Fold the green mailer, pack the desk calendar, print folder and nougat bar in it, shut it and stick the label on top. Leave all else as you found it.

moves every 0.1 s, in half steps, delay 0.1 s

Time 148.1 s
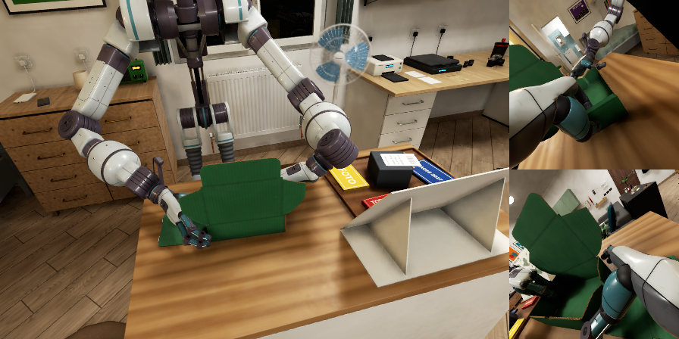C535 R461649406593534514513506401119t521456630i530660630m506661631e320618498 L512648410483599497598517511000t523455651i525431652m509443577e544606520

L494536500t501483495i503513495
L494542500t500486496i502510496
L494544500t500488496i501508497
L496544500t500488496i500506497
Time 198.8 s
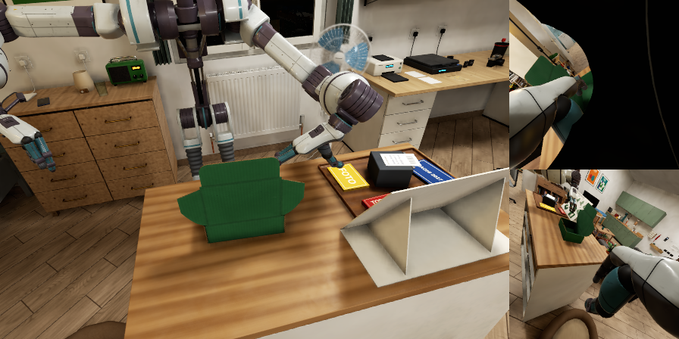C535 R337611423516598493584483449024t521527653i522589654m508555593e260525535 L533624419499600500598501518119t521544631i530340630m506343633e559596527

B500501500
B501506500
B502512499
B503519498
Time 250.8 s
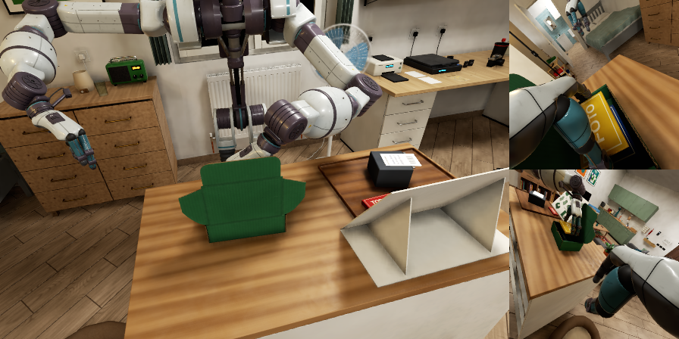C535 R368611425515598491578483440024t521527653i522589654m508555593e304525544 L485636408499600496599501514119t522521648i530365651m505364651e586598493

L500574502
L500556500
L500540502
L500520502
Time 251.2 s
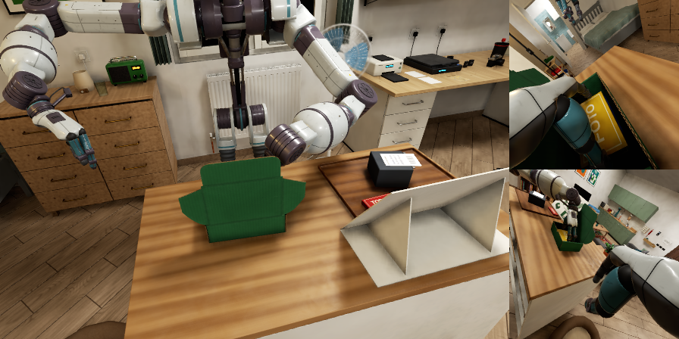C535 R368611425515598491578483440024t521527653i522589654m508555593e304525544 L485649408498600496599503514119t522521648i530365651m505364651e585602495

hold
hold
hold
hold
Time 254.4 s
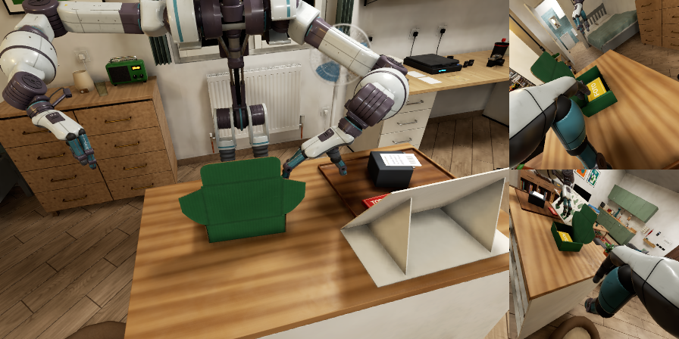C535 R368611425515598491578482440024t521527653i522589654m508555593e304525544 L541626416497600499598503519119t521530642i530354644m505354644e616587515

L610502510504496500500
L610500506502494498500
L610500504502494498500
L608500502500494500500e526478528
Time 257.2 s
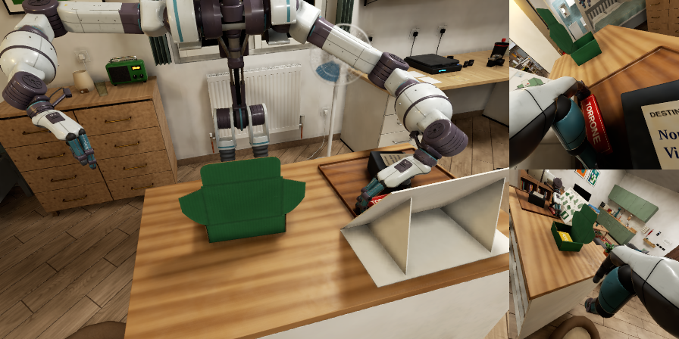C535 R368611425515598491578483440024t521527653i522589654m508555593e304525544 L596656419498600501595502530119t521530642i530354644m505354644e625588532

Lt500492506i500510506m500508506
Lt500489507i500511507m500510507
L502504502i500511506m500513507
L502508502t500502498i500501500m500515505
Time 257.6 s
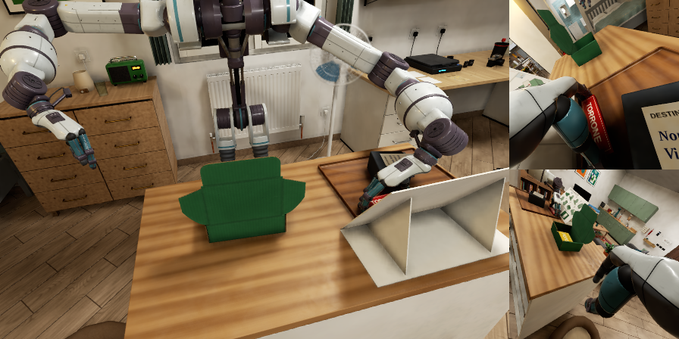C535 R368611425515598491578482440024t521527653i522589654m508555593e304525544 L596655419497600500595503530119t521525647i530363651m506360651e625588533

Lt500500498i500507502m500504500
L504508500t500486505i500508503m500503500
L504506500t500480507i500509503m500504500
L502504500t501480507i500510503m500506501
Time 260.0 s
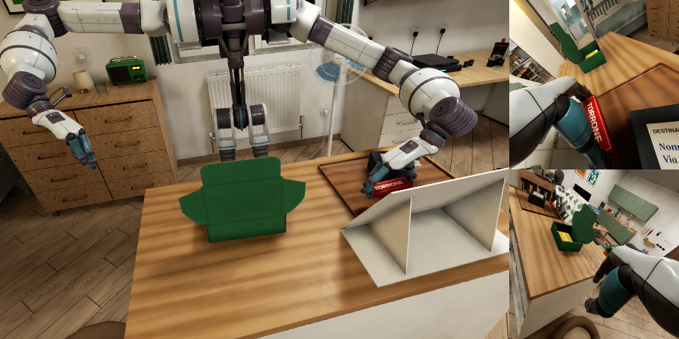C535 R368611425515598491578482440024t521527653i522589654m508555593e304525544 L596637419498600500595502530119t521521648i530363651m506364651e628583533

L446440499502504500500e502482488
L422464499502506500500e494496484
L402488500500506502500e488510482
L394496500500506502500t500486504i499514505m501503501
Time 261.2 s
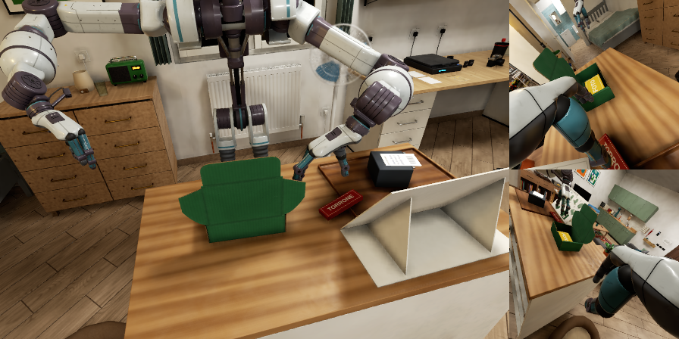C535 R368611424515598491578483440024t521527653i522589654m508555593e304525544 L543626417499600501598501521119t521516651i530374655m506367653e618586518

L504502502t500494502m500504501
Lt500498500i500501500m500501500
Lt500495501i500504501m500503500
Lt500499500i500499500
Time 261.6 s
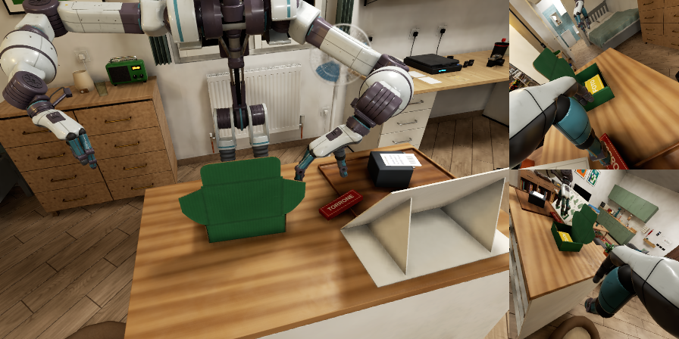C535 R368611425515598491578483440024t521527653i522589654m508555593e304525544 L544627418498600500598502521117t521511652i530376655m506372655e618586518

hold
hold
L502500500500494500500t500497501i500501500
L502500498500486498500t500493501i500505500m500504500
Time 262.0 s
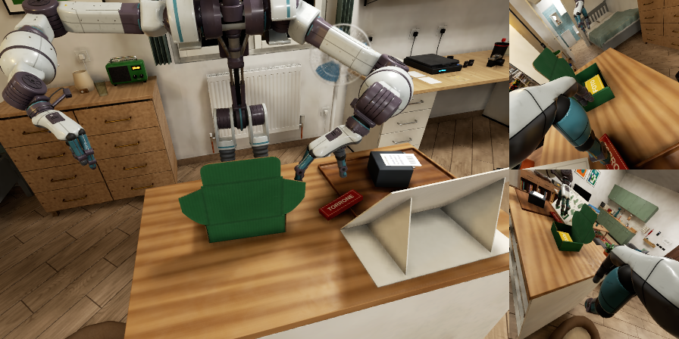C535 R368611425515598491578483440024t521527653i522589654m508555593e304525544 L543627417498600500598502521116t521510653i530374655m506374655e618586518

L504500498498476498500t500490501i500508500m500507500
L506500496498468496500t500490500i500509500m500509500
L506500498498464496500t500491500i500509500m500510500
L506500498498462496500t500491500i500510500m500511500
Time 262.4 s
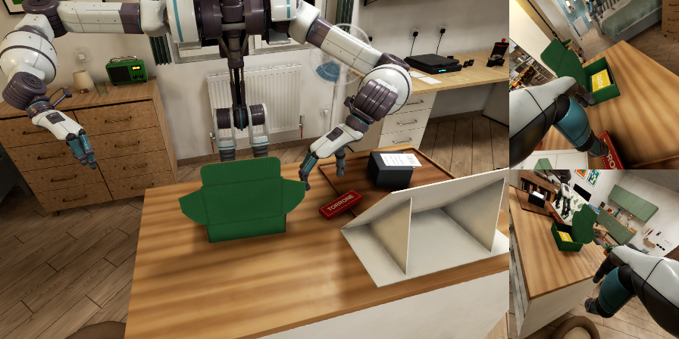C535 R368611425515598491578482440024t521527653i522589654m508555593e304525544 L545627417501600500592499539094t521498654i530385655m506382655e620586522

L506500498498462496500t500490500i500510500m500511500
L506500496498462496500t500496500i500499500m500505500
L504500496496462496500t500495500i500504500
L506500496496462496500t500503500i500501500m500501500
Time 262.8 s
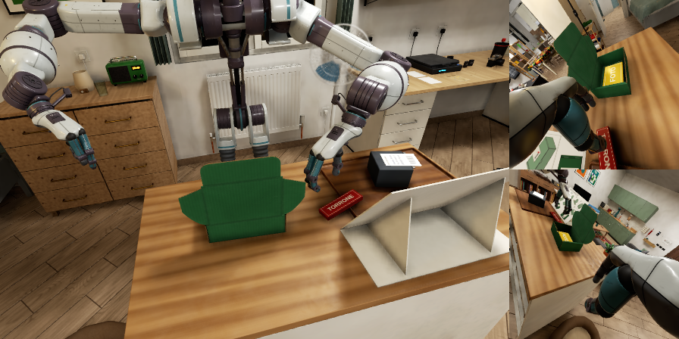C535 R368611425515598491578483440024t521527653i522589654m508555593e304525544 L546627416504600499575497566076t521489654i530392655m506393655e624585527

L506500496498462496500t500499500i500504500m500505500
L506500496498462496500t500498500m500502500
L506500496498462494500t501485499i500509500m500504499
L506500496498462494500t500500499i500502500m500501500
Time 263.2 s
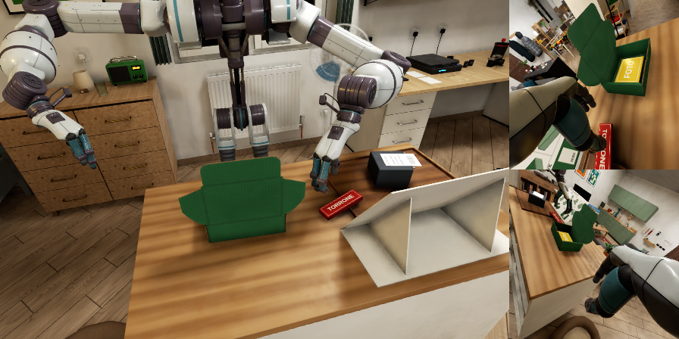C535 R368611425515598491578483440024t521527653i522589654m508555593e304525544 L547627415506600500557497582071t522487654i529396655m506396655e624586528

L504500496498464494500t500500499i500501500m500501500
L504500496498464494500t499505500i500497500
L504500496498462494500
L506500496498462494500e490508488
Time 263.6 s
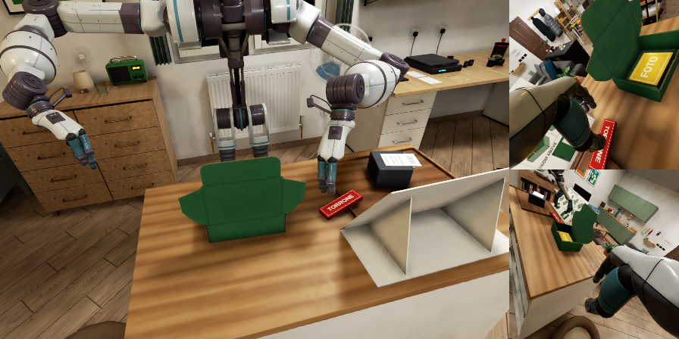C535 R368611425515598491578483440024t521527653i522589654m508555593e304525544 L549626415510600501532496595067t521485653i529398655m506397654e623588528

L506500496498462494500
L506500494498462494500
L504502494498462496500
L506504496498462494500
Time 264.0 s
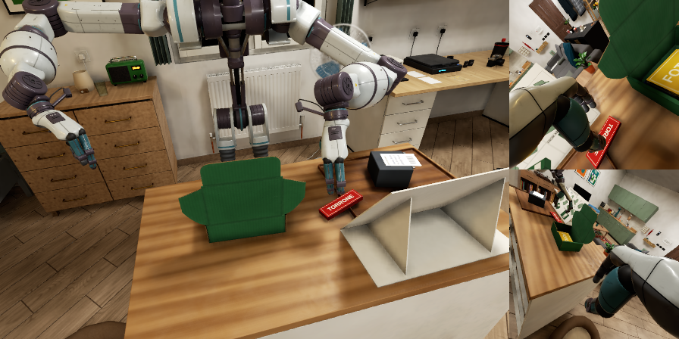C535 R368611425515598491578483440024t521527653i522589654m508555593e304525544 L550626414512599503504497600068t521486653i529398655m506397654e620590525

L508512498500464494500
L508522498500466494500
L510530498500468494500
L510536498500468494500
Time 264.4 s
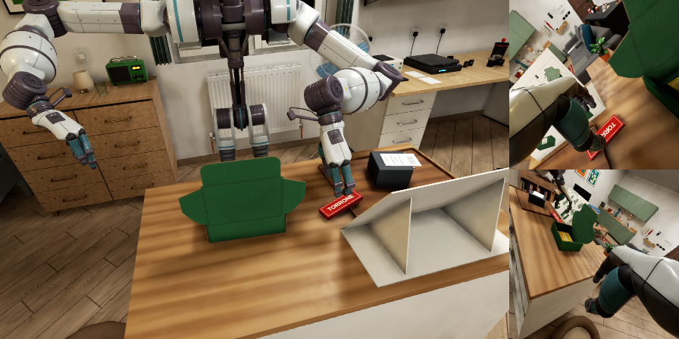C535 R368611425515598491578483440024t521527653i522589654m508555593e304525544 L552629413513599505478498598068t521486653i529398655m506397654e616594521

L510538500498468494500
L510536500498470494500e480518490
L508530500500476496500
L506520500500482498500
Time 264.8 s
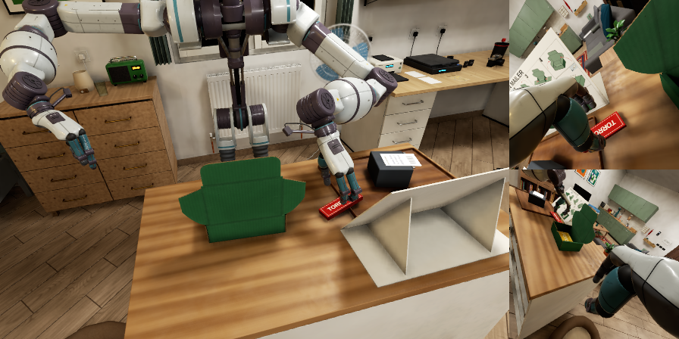C535 R368611425515598491578483440024t521527653i522589654m508555593e304525544 L554637413515599507457500590068t521486653i529398655m506397654e611599519

L504514500
L502506500500498498500
hold
hold
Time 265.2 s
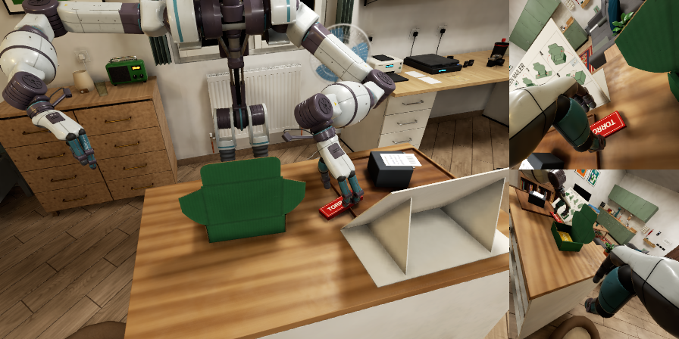C535 R368611425515598491578483440024t521527653i522589654m508555593e304525544 L555639413515599508452500588068t521486653i529398655m506397654e609601519

L502516502
L506536502500498500500
L510552502
L510552502
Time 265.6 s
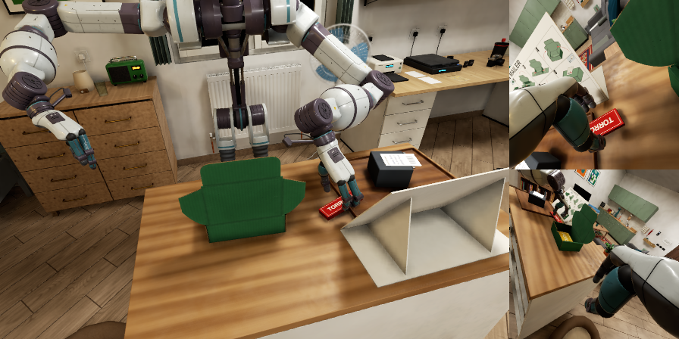C535 R368611425515598491578483440024t521527653i522589654m508555593e304525544 L556644413515598508451500587068t521486653i529398655m506397654e609602520

L508546504
L504534504
L502518500e502498502
hold
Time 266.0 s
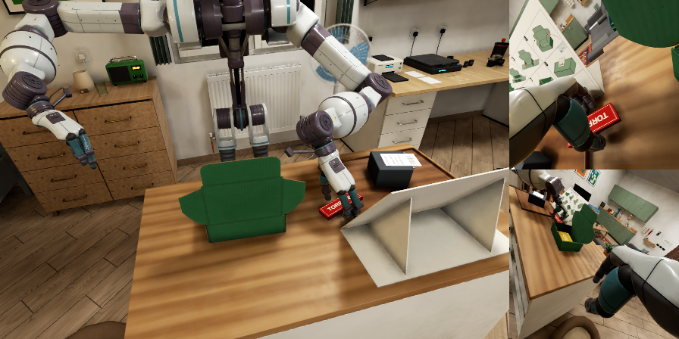C535 R368611425515598491578483440024t521527653i522589654m508555593e304525544 L557653414515598508451500587068t521486653i529398655m506398654e609605522

hold
L500500502
Lt500498500i500501500m500502500
Lt500494500i500505500m500505500
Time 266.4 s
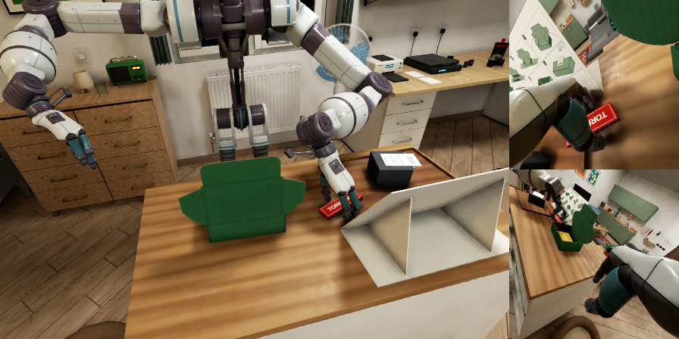C535 R368611425515598491578483440024t521527653i522589654m508555593e304525544 L557653414515599508451500587068t521486653i529398655m506398654e609604523

Lt500491500i500508500m500508500
Lt500489500i500510500m500510500
Lt500490500i500510500m500511500
Lt500490500i500511500m500511500
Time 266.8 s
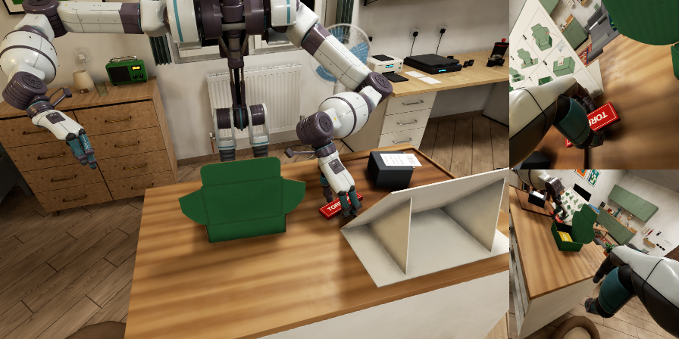C535 R368611425515598491578483440024t521527653i522589654m508555593e304525544 L557653414515599508451500587045t521475653i529409655m506410655e609604523

Lt500504500i500511500m500511500
Lt500499499i500502499m500501499
Lt501490498i500503498m500500498
Lt501481497i500504498m500499499
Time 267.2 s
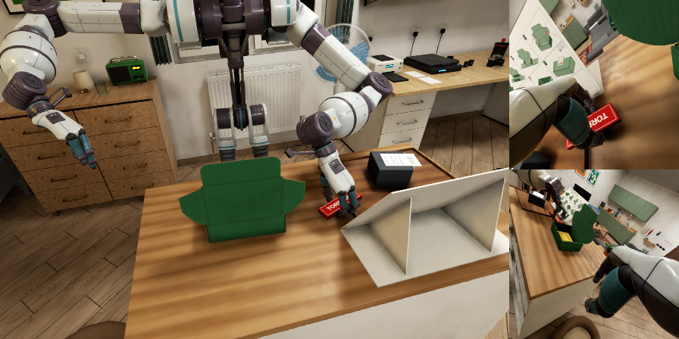C535 R368611425515598491578483440024t521527653i522589654m508555593e304525544 L557653414515598508451500587042t522476653i529413655m506413654e609604523

Lt501483497i500507498m500503499
Lt501484497i500510498m500506499
Li500511498
hold
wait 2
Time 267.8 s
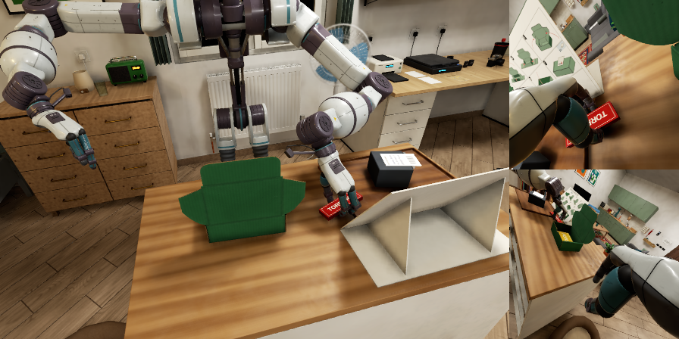C535 R368611425515598491578483440024t521527653i522589654m508555593e304525544 L557653414515598508451500587040t522473653i530413655m506412655e609604523

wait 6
L498484498
L494466498
L490450500500504502500
L484446506498508506500
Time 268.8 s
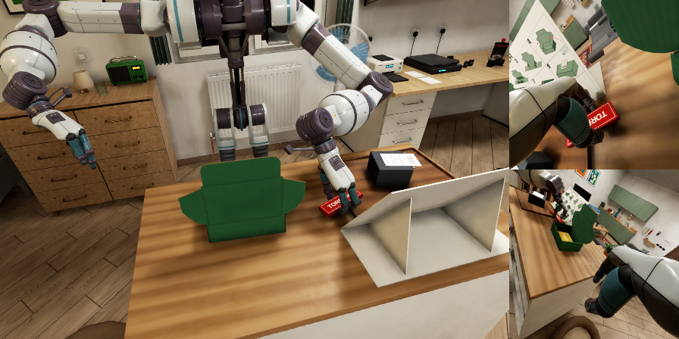C535 R368611425515598491578483440024t521527653i522589654m508555593e304525544 L556647414515599508452500588040t522473653i530413655m506412655e610603521

L478438514496514512500
L470430522494522516500
L454428523492526518500e528476518
L438434519492528516500e516482504
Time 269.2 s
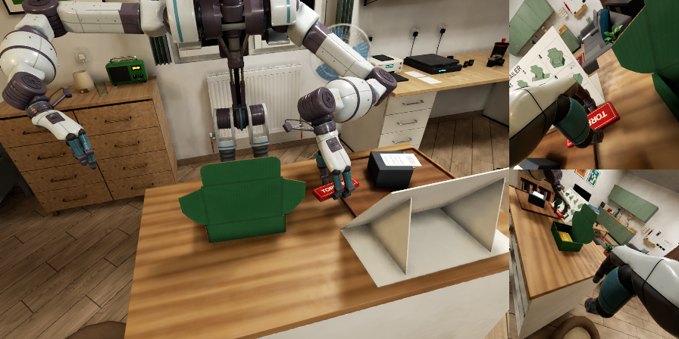C535 R368611425515598491578482440024t521527653i522589654m508555593e304525544 L549633417506600502465501594040t522473653i530413655m506412655e615599525

L416454509496524512500e490498480
L400478498500520508500e465514459
L392488488500516504500e449520445
L392494486500514500500e441520441
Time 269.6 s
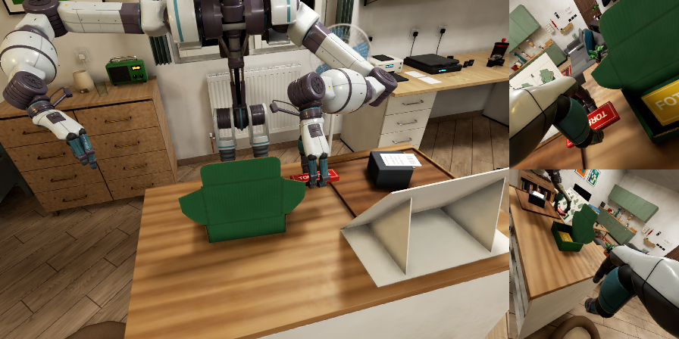C535 R368611425515598491578483440024t521527653i522589654m508555593e304525544 L532627418500600499478501598040t522473653i530413655m506412655e612599521

L394500486500510500500e433520441
L394496482500506502500e427518439
L394500480500504502500e421518439
L394504480500502500500e417518441
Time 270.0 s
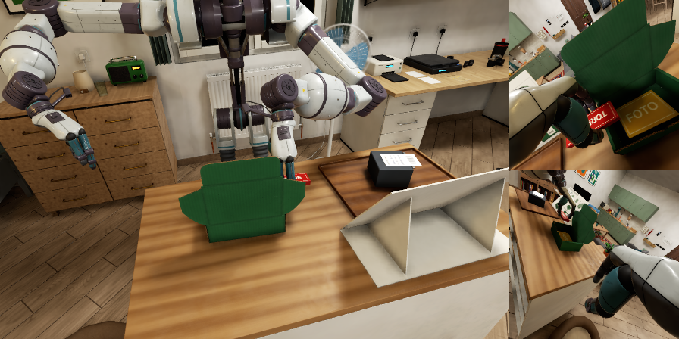C535 R368611425515598491578483440024t521527653i522589654m508555593e304525544 L510626414500600499484501599040t522473653i530413655m506412655e598603508

L396500476e417514443
L400500478t500485497m500506498e419508449
L414514483
L432524485
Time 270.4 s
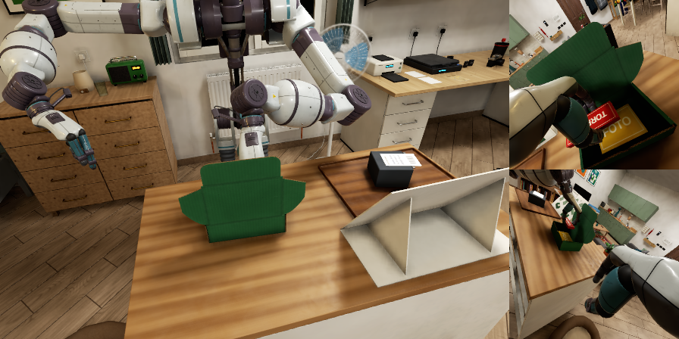C535 R368611425515598491578483440024t521527653i522589654m508555593e304525544 L489627409500600500485500599040t521473653i530413655m506412655e581606496

L458548489
L480566492
L496574494e498522518
L502568494
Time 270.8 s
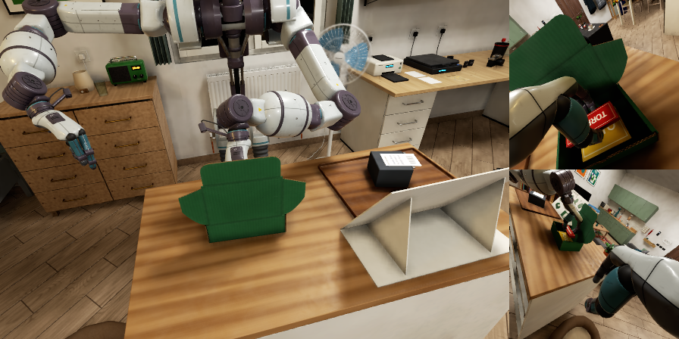C535 R368611425515598491578483440024t521527653i522589654m508555593e304525544 L481638407500600500485500599040t521473653i530413655m506412655e572610494

L502552496
L500536500
L500516500
hold
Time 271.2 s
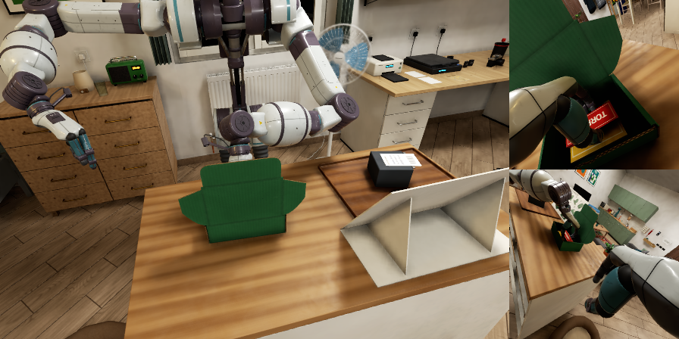C535 R368611425515598491578483440024t521527653i522589654m508555593e304525544 L481648406500600499485501599040t521473653i530413655m506412655e572614497

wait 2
Lt500493499i500505499m500503499
Lt500501500i500501500m500501500
Li500499500m500499500
hold
Lt500499500i500498500m500498500
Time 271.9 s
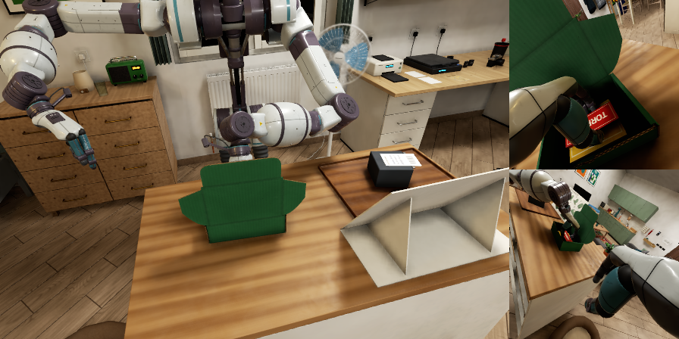C535 R368611425515598491578483440024t521527653i522589654m508555593e304525544 L481648406500600499485501599043t521475653i530412655m506412655e572614497

Lt500501500m500498500
Lt500504500i500494500m500494500
Lt500506500m500492500
Lt500503500m500493499
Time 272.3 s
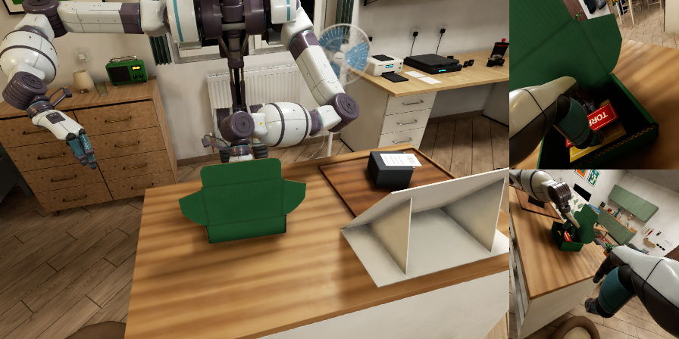C535 R368611425515598491578483440024t521527653i522589654m508555593e304525544 L481648406500600499485501599049t521478653i530408655m506408655e572614497

Lm500495499
Lt500499500
hold
Lm500499500
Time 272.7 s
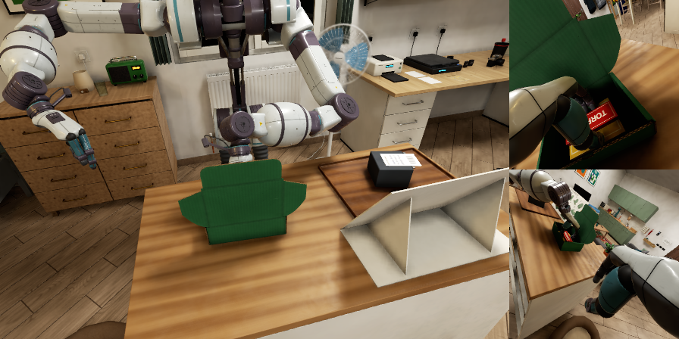C535 R368611425515598491578483440024t521527653i522589654m508555593e304525544 L481648406500600499485501599055t521479653i530405655m506403654e572614497

L500498500m501500500
Lm501501501
hold
Lm500502500
Lm499502500
hold
L500490500
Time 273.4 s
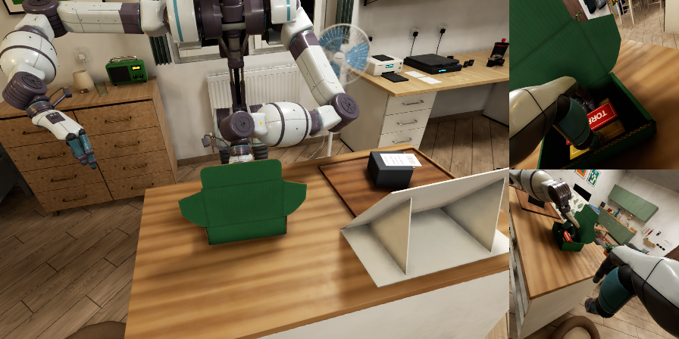C535 R368611425515598491578483440024t521527653i522589654m508555593e304525544 L481648406500600499485501599054t521479653i530405655m506404655e572614497

L500472500
L500450500
L502434504e506474480
L510426512e514472482
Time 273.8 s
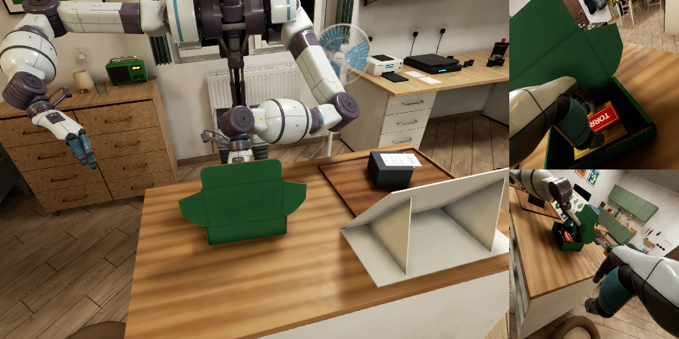C535 R368611425515598491578483440024t521527653i522589654m508555593e304525544 L481642406500600499485501599054t521479653i530405655m506405655e572613496

L520420526e524472490
L531432534500508500500
L542448531496518502500
L550472525494528504500
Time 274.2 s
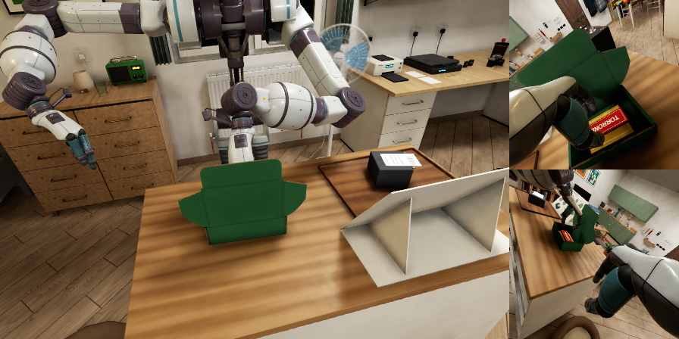C535 R368611425515598491578482440024t521527653i522589654m508555593e304525544 L486625412500600498489502599054t521479653i530405655m506405655e581606496

L552486519492532504500
L550494517492536506500
L548498517492536506500
L550498515492536506500
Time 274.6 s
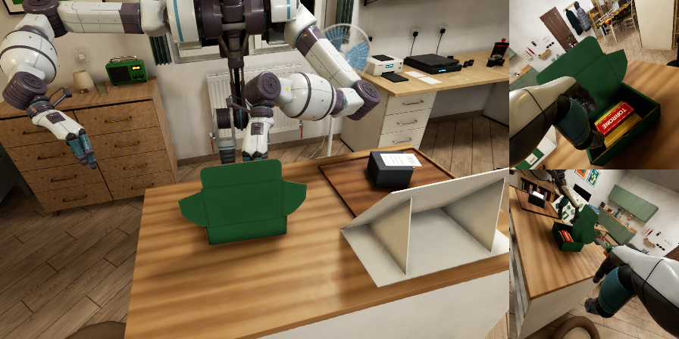C535 R368611425515598491578482440024t521527653i522589654m508555593e304525544 L496623416496600492512508599054t521479653i530405655m506405655e597603507

L548498515490536508500e581470559
L550498515490536508500e577466559
L550498515492538508500
L550496513492538508500
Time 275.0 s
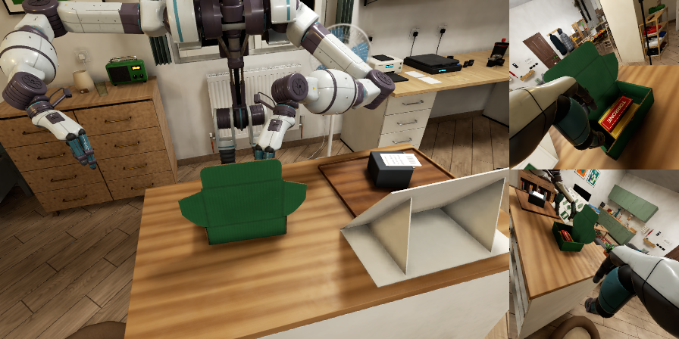C535 R368611425515598491578482440024t521527653i522589654m508555593e304525544 L504622419491599487534515593054t521479653i530405655m506405655e609599516

L548500513492536506500
L548500515492536506500
L548498515492536508500
L550498513492536508500
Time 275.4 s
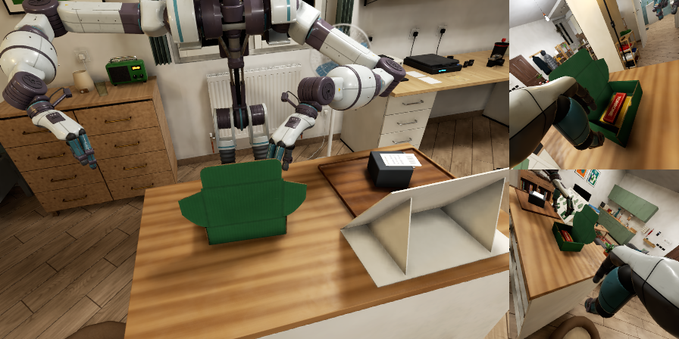C535 R368611425515598491578482440024t521527653i522589654m508555593e304525544 L513621422484597485557522579054t521479653i530405655m506405655e621591527

L552500513492538508500
L552498513490536506500
L550498513492534506500
L542500511494530506500
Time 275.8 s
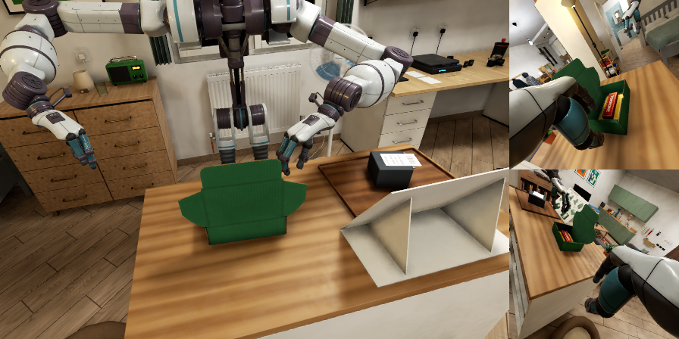C535 R368611425515598491578482440024t521527653i522589654m508555593e304525544 L524620425476595483574530560054t521479653i530405655m506405655e629583535

L532500507496522506500
L518502502498514504500e504496506
L508500500e502494500
hold
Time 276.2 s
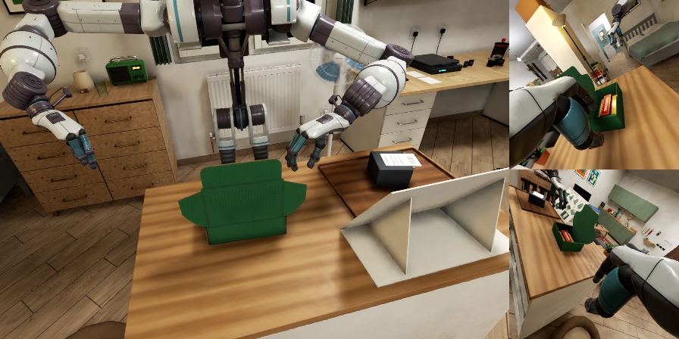C535 R368611425515598491578482440024t521527653i522589654m508555593e304525544 L530620426470594483582535545054t521479653i530405655m506405655e631581538

hold
hold
Le496510502
Le488530504
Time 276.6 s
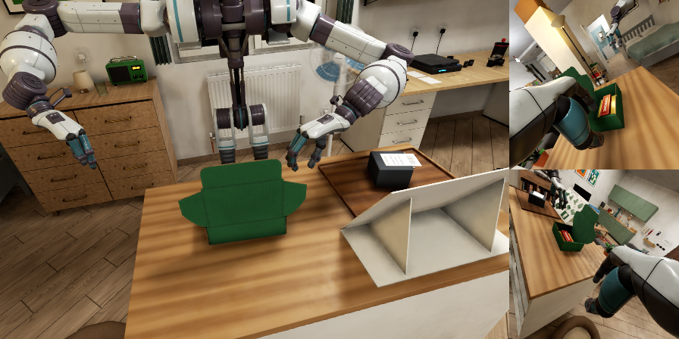C535 R368611425515598491578483440024t521527653i522589654m508555593e304525544 L530620426470594484582534545054t521479653i530405655m506405655e631582538

Le482544508
Le478550508
Le476550508
Le472554506
